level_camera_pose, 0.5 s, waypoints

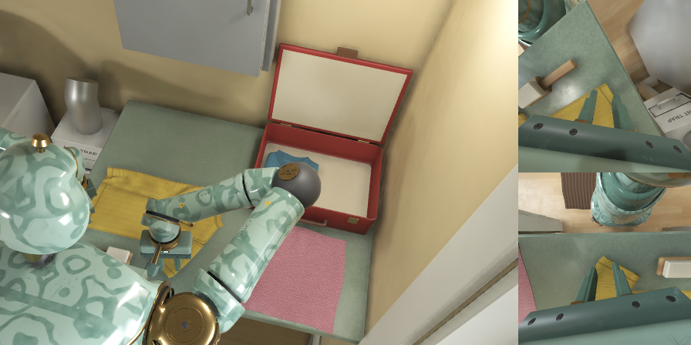R -127 1079 480, 1 100 -7, -100 1 0, 27. L -354 1078 607, 0 100 -1, -53 1 85, 27. Base. Camera 1114, 7 81 58, 100 -8 0
R468770370501600493400501500027 L412770402500600499447501585027 B500500500

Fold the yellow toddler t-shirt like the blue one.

R468772370501600493400501500026 L412772402500600499447501585024
